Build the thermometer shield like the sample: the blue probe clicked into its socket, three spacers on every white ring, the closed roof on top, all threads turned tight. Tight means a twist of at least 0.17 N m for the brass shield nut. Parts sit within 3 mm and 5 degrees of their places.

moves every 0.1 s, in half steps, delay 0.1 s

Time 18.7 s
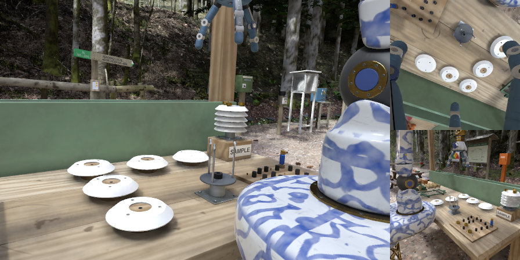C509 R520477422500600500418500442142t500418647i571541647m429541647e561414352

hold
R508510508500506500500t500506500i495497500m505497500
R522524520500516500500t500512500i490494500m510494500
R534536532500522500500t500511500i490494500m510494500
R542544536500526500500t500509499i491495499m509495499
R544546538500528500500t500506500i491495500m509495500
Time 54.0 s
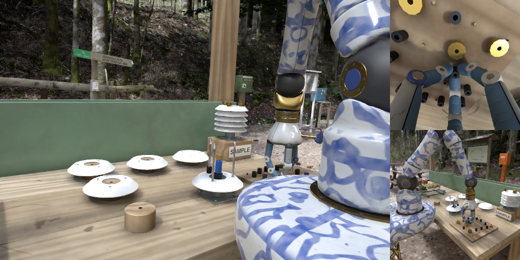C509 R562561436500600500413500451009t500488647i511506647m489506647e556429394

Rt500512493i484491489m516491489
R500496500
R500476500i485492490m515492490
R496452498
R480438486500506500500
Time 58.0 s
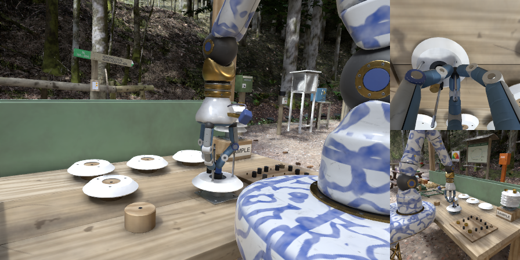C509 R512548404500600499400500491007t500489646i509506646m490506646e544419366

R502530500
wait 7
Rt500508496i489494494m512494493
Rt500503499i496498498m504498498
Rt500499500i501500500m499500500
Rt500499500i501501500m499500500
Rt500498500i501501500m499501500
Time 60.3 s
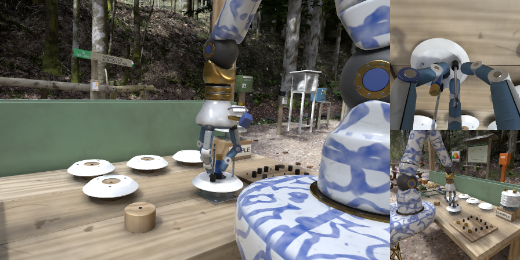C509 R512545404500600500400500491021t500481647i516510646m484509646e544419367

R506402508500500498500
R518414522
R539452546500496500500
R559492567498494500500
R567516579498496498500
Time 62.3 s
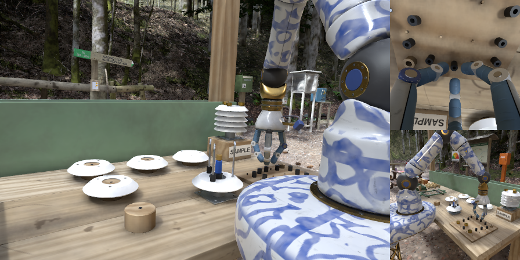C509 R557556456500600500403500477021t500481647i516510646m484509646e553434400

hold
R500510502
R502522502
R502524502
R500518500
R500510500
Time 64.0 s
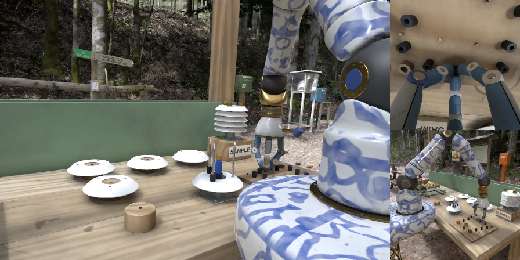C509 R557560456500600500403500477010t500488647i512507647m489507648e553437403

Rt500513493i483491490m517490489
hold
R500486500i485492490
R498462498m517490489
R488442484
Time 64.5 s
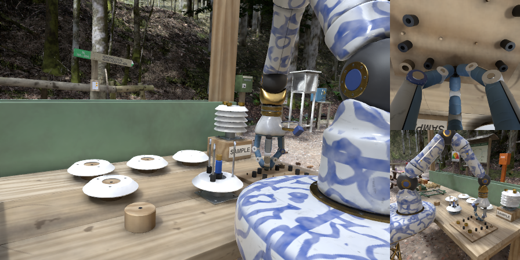C509 R557558456501600500403500477007t500490646i510505646m489506647e553436402

R470436460500502500500
R455440440500506500500
R449446433500508500500
R447450429498506500500
R445452427498506500500i485493491
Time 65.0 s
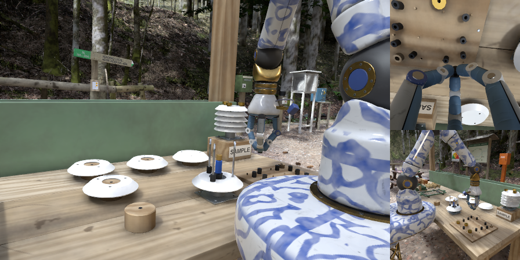C509 R547542443501600501402501482007t500490646i510505646m489506647e551425386

R443452425498508502500
R445452427498508502500
R445452427498506500500
R443456427498506500500
R449466435498506500500
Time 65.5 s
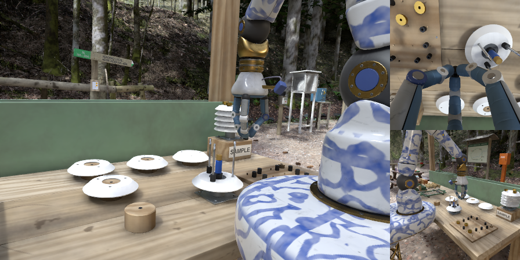C509 R532529423500600501401500488007t500490646i510505646m489506647e554417365

R461482448498504500500
R476494468
R490498486
Ri485494492m517490489
hold
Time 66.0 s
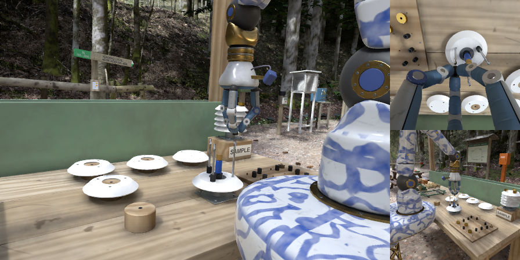C509 R525526413501600500400501490007t500490646i510505646m489506647e557415356

hold
hold
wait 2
R500508500
R502516498
R502518498
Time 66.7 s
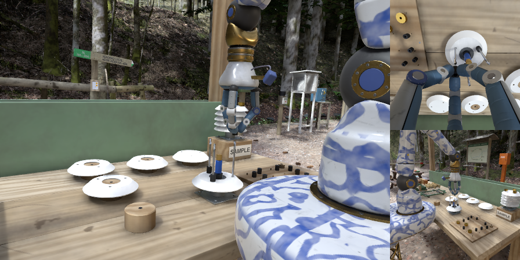C509 R525527413500600500400500490007t500490646i510506646m489506647e557415357

R500514500
R500512500
R500510498
R500506500
hold
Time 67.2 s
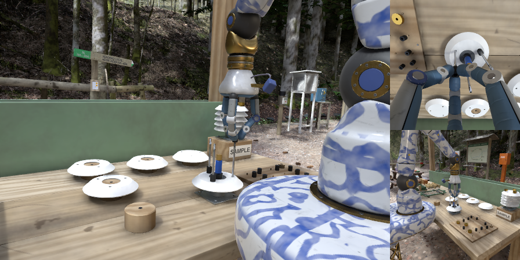C509 R525531413500600500400500490007t500490646i510506646m489506647e556416359

hold
hold
R500526500
R500554500
R500568500
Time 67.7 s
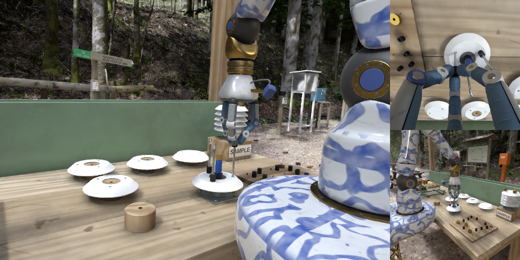C509 R525535413500600500400500490007t500490646i510506646m489506647e554416360

R502572498
R500566500
R500554500
R500530500
hold
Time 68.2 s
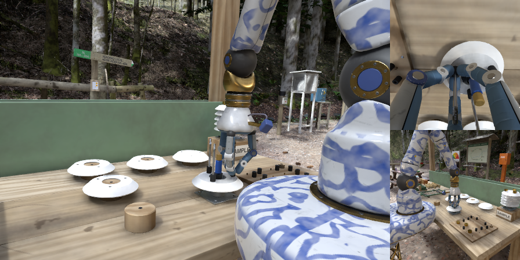C509 R525552413500600500400500490007t500490646i510506646m489506647e545421373

hold
R502500500500502500500
hold
hold
hold
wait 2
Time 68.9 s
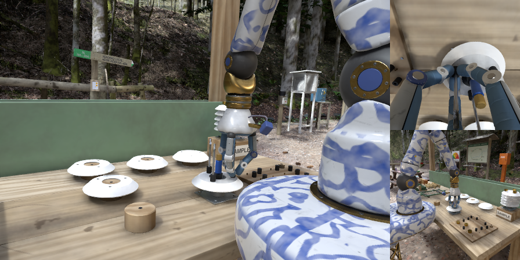C509 R525552413500600500400500491007t500490646i510506646m489506647e545421373

hold
hold
hold
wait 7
R500502500500502500500t499506497i492496496m510494495
R498502500500506500500t500501500i499500500m501499500
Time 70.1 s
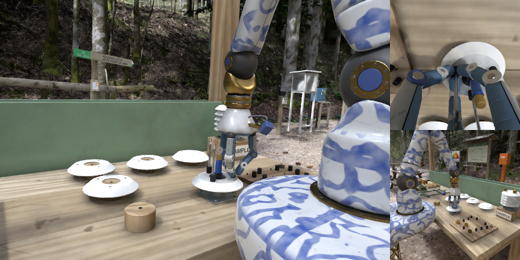C509 R525552413500600500400500491007t500490646i510506646m489506647e545421373

R498500500500508500500t500499500i501500500m499500500
R500500500500508500500t500499500i501501500m499501500
R500502500500508500500t500498499i501501499m499501499
R500498500500508500500t500497499i502502499m498501499
R500474500t500491500i507505500m493504499
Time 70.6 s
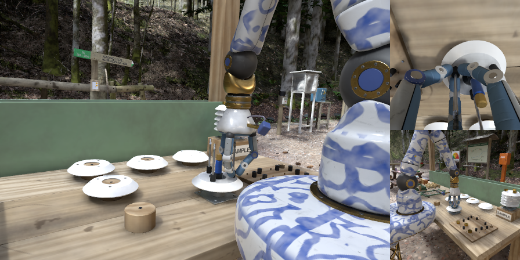C509 R525552413500600500400500499012t500487646i512507646m487507647e544421373

R500448500t500487501i512507501m489507500
R500430500t500483501i515508501m486508501
R500420500t500483500i516509500m485509500
R498414500t500482500i516509500m484509500
R490420500t500482500i516509500m484509500
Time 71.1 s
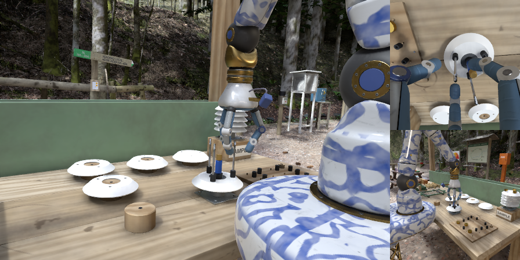C509 R525535413500600501400500500052t500466647i529517647m471517647e552417363

R464444496t500482500i516509500m484509500
R436472493498498500500t500482500i517509500m484509500
R418494491t500483500i517509500m484510500
R414506491500498500500t500483500i516510500m484510500
R414510489t500484500i515509500m484509500
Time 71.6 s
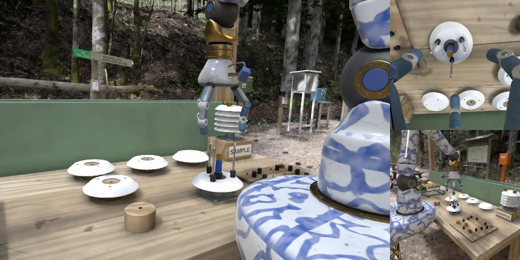C509 R511525411501600500400501499109t500437647i554531647m446531647e553416359

R414508489500498502500t500488499i510506499
R416510489m495503499
R418512491500498502500t500498500e448518517
R418522491500496502500e442522517
R422532491
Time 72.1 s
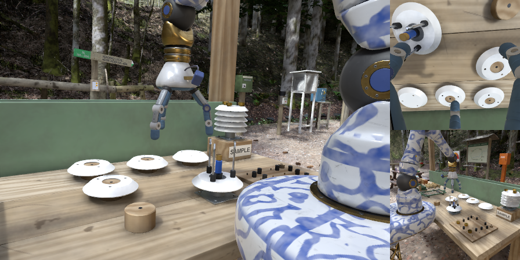C509 R487528408501600500400501497138t500423647i567538646m434538647e540420365

R430542491500498502500
R434550491
R436554493500498502500
R434556493
R436556493500498502500
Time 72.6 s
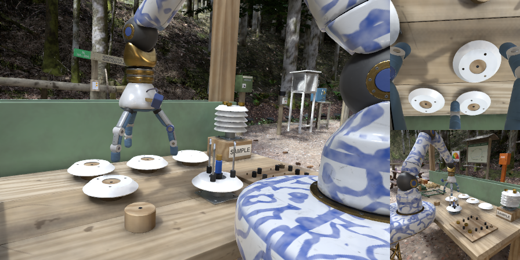C509 R468541406501600500400501495138t500423647i567539646m434538646e524429371

R438552493
R448544495500498502500
R462534494
R480518498
hold
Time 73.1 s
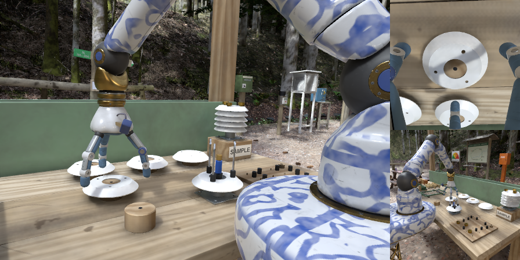C509 R454553404501600499400501494138t500423647i567539646m434539646e510440374

hold
hold
hold
R500518504500498500500
R498536508
R498542506
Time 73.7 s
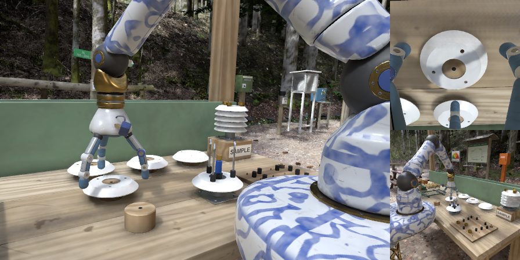C509 R454555405500600500400500493138t500423647i567539646m434539646e509441375

R500536502
R502522500
hold
hold
hold
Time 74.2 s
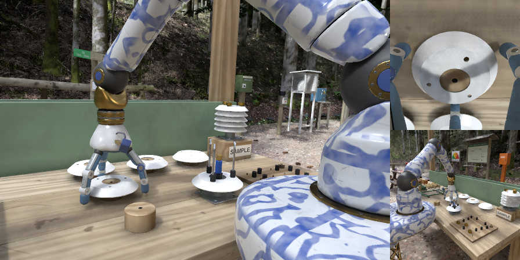C509 R454563406500600500400500493138t500423647i567539646m434539646e506445377

hold
Rt500504500i497498500m503498500
Rt500509500i492495500m507495500
Rt500512500i489494500m510494500
Rt500509500i489494500m510494500
Rt500506500i495497500m504498500
Rt500496501i497498501m503498501
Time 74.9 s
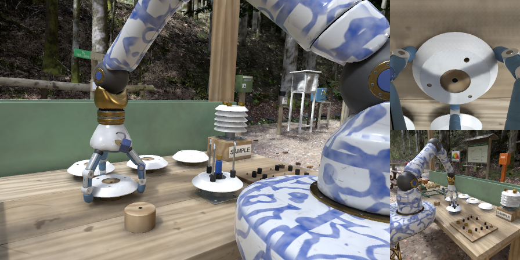C509 R454563406500600500400500493117t500433647i557533646m442533646e506445377

Rt500500502i493496502m508495502
Rt500501501
R500494500t500507500i491495501m509496501
R500474500
R504450500m508496500
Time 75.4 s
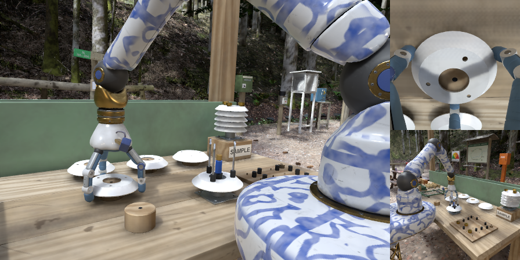C509 R454561406500600500400500493117t500431647i556532647m443532647e506445377

R520428502502506500500m508495501
R540420506500514500500
R562426507500520500500
R578436509500524498500
R584438509498528498500
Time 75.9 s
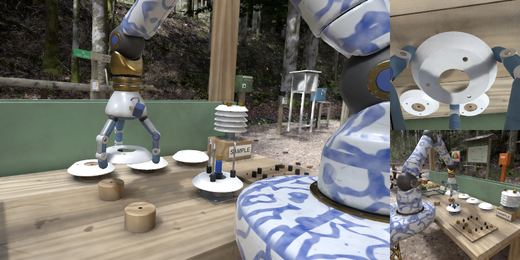C509 R464543407499600501400499505116t500431647i556532647m443532647e518433372

R584442509498530498500
R588448509500528498500t500505501i493495501m508494501
R594458511500528498500
R598474511500530498500
R602488511500530498500
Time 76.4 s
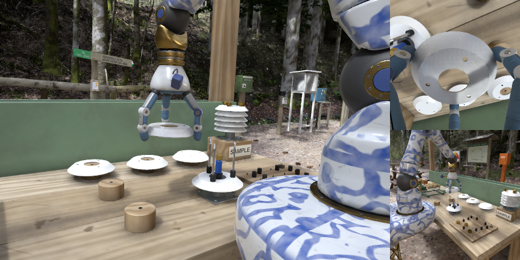C509 R488529409499600500405499531117t500431647i556531647m443531647e537421365

R604496511498528498500
R598500511498526498500
R578500509500520498500
R554500507500514498500
R528500504500508498500
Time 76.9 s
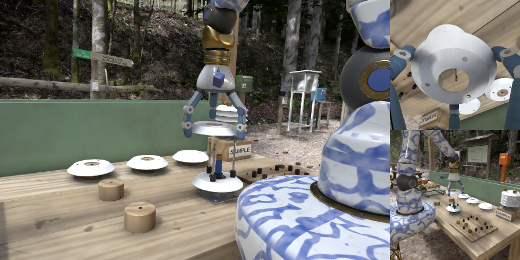C509 R513528411499600500415500552117t500431647i556531647m443531647e550416360

Rt500506501i493495500m507494501
hold
R500500500
hold
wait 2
R502520500500502500500i495496501
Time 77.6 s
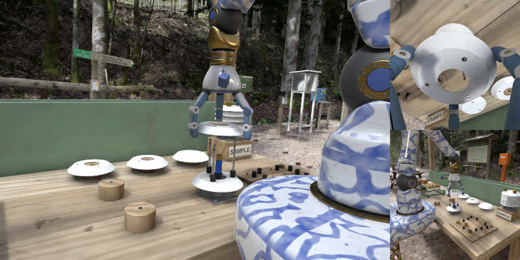C509 R515528412500600500416500554116t500430647i556530646m442530647e552416359

R502540500
R502540502
R502530500
R502524500
R500520500
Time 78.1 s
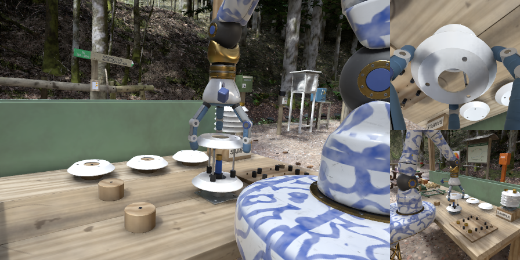C509 R515536412500600500416500555117t500430647i557530646m443530647e547418363

R500512500
hold
hold
hold
R500518500
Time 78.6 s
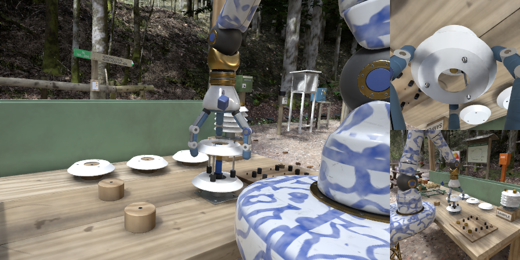C509 R515539412500600500416500555117t500430647i557530646m443530647e546418365

R500540500
R500554500
R500558500e460520530
R500550500
R500538500
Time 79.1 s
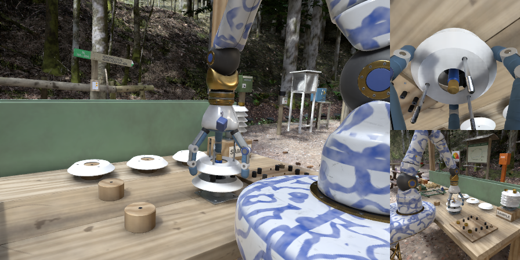C509 R515552412500600500416501555117t500430647i557530646m443530647e539422371

R500522500
hold
hold
hold
hold
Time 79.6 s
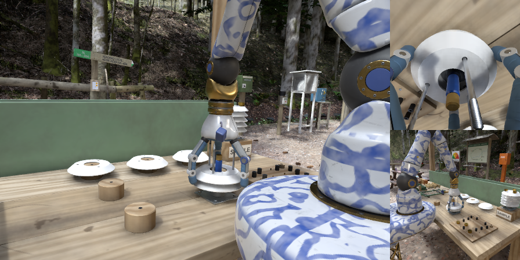C509 R515556412500600500416500555116t500430647i557530646m443530647e536424374

hold
Rt500505501i496496501m505496501
Rt500502500i499499500m502499500
Rt500499500i500501500m499500500
Rt500499500i501501500m499501500
Rt500498500i502501500m498501500
Rt500498500i502501500m498501500
Rt500495500i506504500m495503500
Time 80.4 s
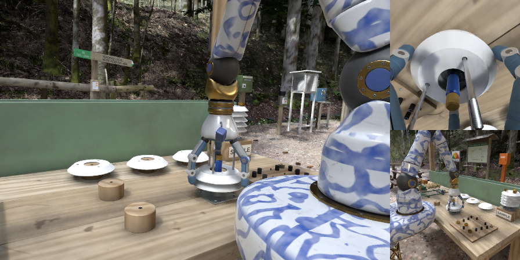C509 R515556412500600500416500555121t500428647i558531646m441531647e536424374

Rt500494500i508506500m492506500
Rt500496500m494505500
Rt500499500i503503500m497504500
Rt500501500
Ri500501500
hold
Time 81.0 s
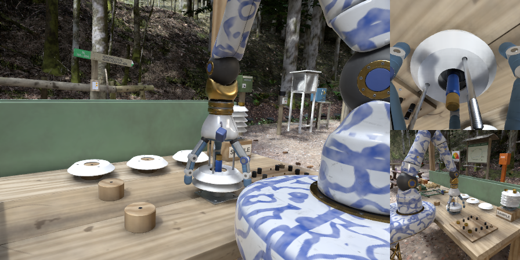C509 R515556412500600500416500555138t500423646i567538646m433538647e536424374

hold
R500474500t500503500i497499500m502499500
R500448500t500509500i492496500m507496500
R502436498t500512500i489494500m510494500
R500434500t500510500i490494500m510494500
R500432502t500506500i490494500m510494500
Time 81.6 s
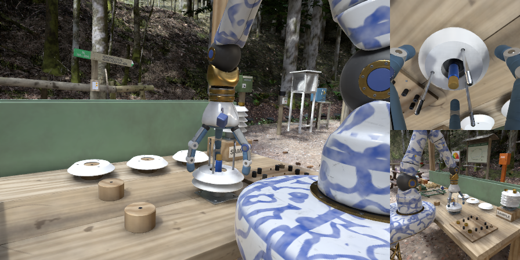C509 R515546412500600500416500555122t500431647i559534647m440535647e541420368

R500432500t500504500i490494500m510494500
R500432500t500505500i490494500m510494500
R506436506500498500500t500506500i490494500m510494500
R520456524500488500500t500508500i490494500m510494500
R534476540500478500500t500509500i490494500m510494500
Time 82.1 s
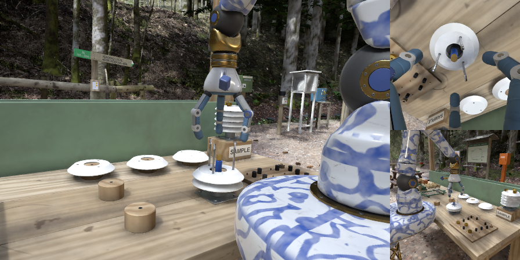C509 R516528412500600500416500554092t500441647i544526647m455526647e552416359

R543492550500474500500t500509500i490494500m510494500
R547504549500472498500t500508500i490494500m511494500
R547508551500472498500t500510500i490494500m511494500
R545508550500472500500t500512500i489494500m511494500
R547510549500472500500t500512500i489494500m511494500
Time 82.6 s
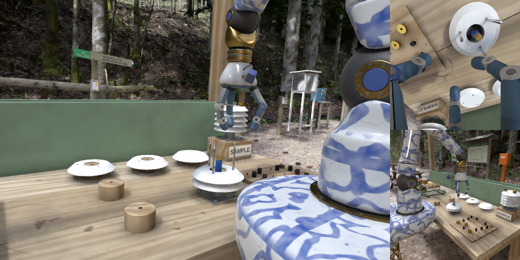C509 R527526425500600500405500532060t500455647i529517647m470517647e552417363

R547514549502472498500t500512500i490494500m510494500
R543524548502470498500t500512500i495497500m505497500
R538536542502470500500t500512500i496498500m504498500
R532548536500470500500t500502499i497498499m503498499
R528552532500472500500t500503498i493496497m508496497
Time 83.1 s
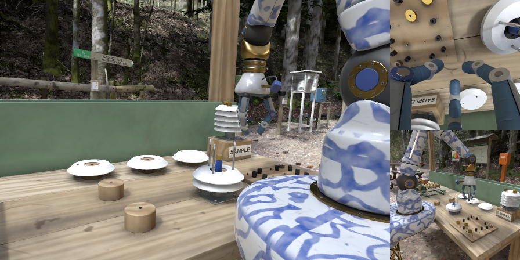C509 R539532438500600500400500505029t500474647i518510647m482510647e550420374

R526556530502472500500t500505500i499500500m501500500
R526556528502472500500t500503501i501501501
R526556528502472500500t500503501
R526554528502472500500t500501499i499499499m501499499
R524548524502476500500t500502500i501500500m499500500
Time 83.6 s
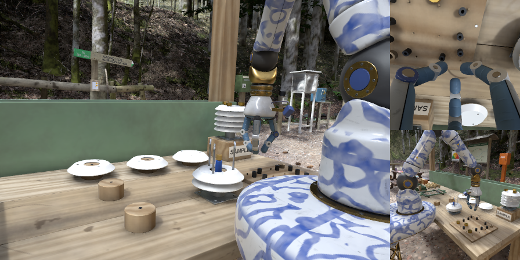C509 R546547446500600500402500478023t500479647i515509647m484509647e549427389

R518540520500480500500
R510522510
R504506502
R500500500502500500500
R500500500
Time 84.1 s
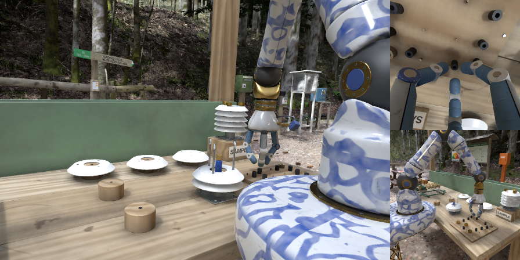C509 R550555451500600499407500464022t500481647i516509646m484509646e551432397

hold
hold
R500512500
R502524500e490514514
R502528500
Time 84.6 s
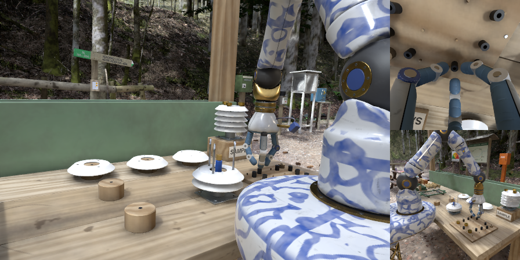C509 R551557451500600500407500464022t500481647i516509646m484509646e551433397

R500524500
R500512500
hold
hold
hold
Rt500505500i496498500m504498500
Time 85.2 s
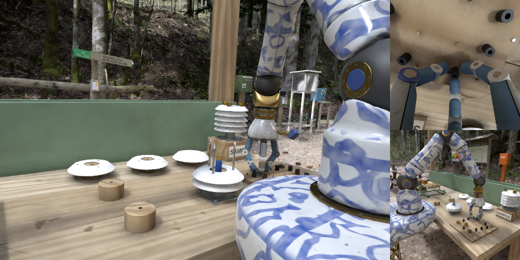C509 R551561451500600500407500464022t500481647i516509646m484509647e550435400

hold
Rt500505500i496498500m504498500
Rt500505500i496498500m504497500
Rt500505500i496498500m504497500
Rt500505500i496497500m505497500
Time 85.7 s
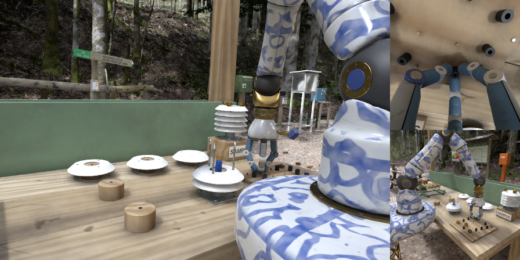C509 R551561451500600500407500464011t500487647i512507647m488507647e550435400

Rt500503498i496497497m505498497
Rt500508495i490494493m511494493
Rt500512492i484491489m516491489
Rt500513493
R500486500m515491490
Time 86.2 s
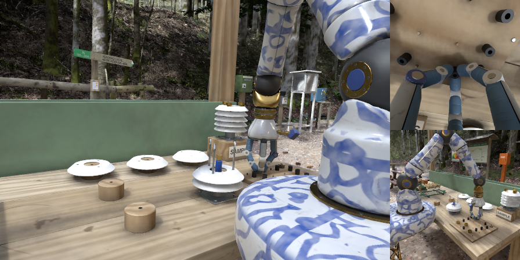C509 R551561451500600500407500464007t500489646i510506646m490506646e550435400

R498462500
R486444490500502500500
R468434474500506500500m514490491
R450432461500510498500
R439438453500514500500
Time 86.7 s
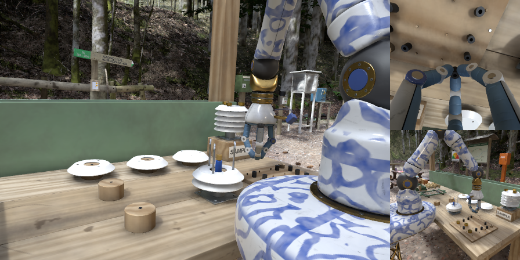C509 R546548447500600501406500467007t500489646i510506646m490506646e549429392

R435444449498514500500
R433446447498514500500
R431446449498514500500
R431448449498514500500
R429456447498514500500
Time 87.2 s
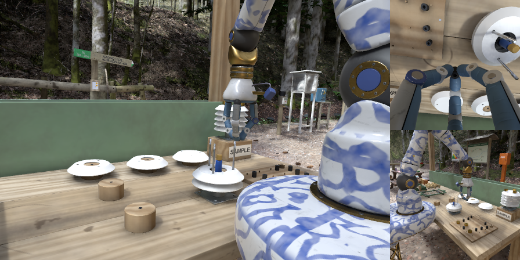C509 R526532431501600500402501481007t500489646i510506646m490506646e548420371

R427468445500514502500
R435480449500512502500
R452490461498508500500
R470496476498504500500
R486498490
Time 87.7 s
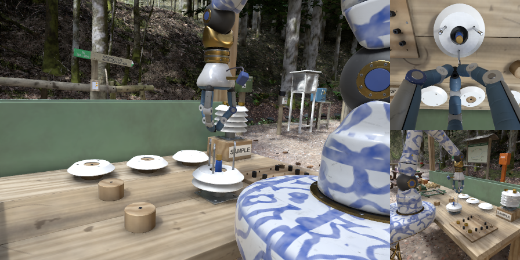C509 R512527420501600501400501490007t500489646i510506646m490506646e548418364

Ri486491491m514490490
hold
hold
hold
hold
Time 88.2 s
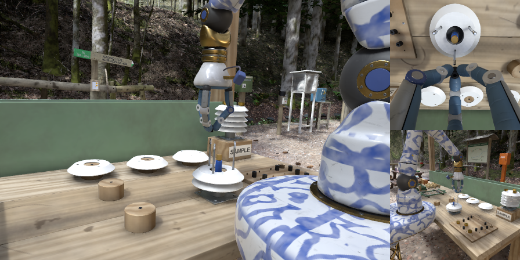C509 R511527419500600500400500490007t500489646i510506646m490506646e547418364

hold
R502508500
R502516500
R502518500
R500516500
R500512500
